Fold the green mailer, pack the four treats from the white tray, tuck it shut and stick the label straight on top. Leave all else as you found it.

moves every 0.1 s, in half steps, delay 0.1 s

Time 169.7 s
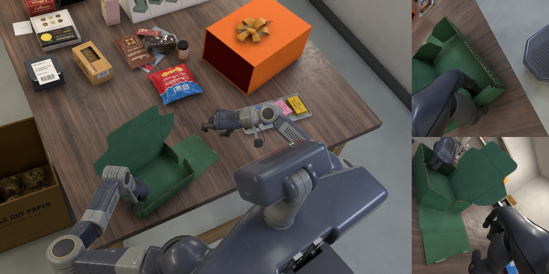C555 R540852497462592509408464485030t516516607i516578608m507544574r490540566l479539560e638820447 L474870433475596486425472440004t515465624i520447622m507446622r490457556l478458551e444795355

R483534503486442496500 L499504494505502493500
R483534503486442496500 L499504494505500495500e500504490
R485536504487444494500
R488542502489454494500
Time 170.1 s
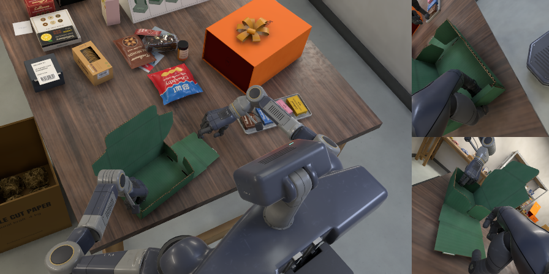C555 R536859498467593484421463451030t516516607i516578608m507544574r490540566l479539560e621814464 L474870433479597490424477439004t515466624i520447622m507446622r490456556l478458551e444795352

R488548498492468497500
R489556492496484497500
R486552486e464506500
R474526470e489508494
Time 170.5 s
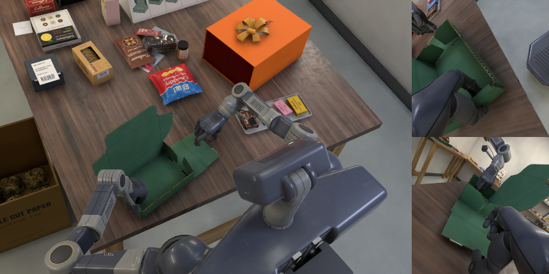C555 R533871496471593475429462441030t516516607i516578608m507544574r490540566l479539560e607813468 L474870433479597490424477440004t515466624i520447622m507446622r490456556l478458551e444795352

R461492462502502498500e505508493
R456460457505500495500e516498499
R455440452510498489500t500504499 L508504501500500500500t506459478i500512495
R451436450512498486500 L513506506497502504500
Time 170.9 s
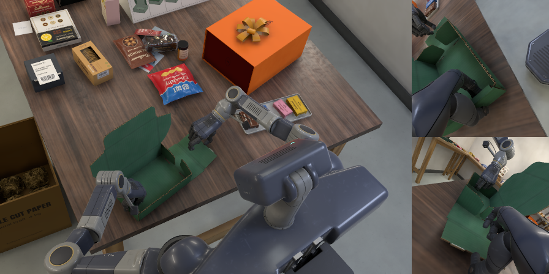C555 R527863491476595481427469439035t516511608i516578608m507544574r490540566l479539560e611811468 L473870431478597488425475439004t514468624i520449622m507449621r490457556l478458551e443795352

R450442448513500484500t500507498 L515508508495502507500
R451448452511500483500t500505498 L515510508491502509500
R456448459510500487500t500503499e484464522 L507512505490500511500i499512494
R454452456507500493500e479468519 L506512503493500507500
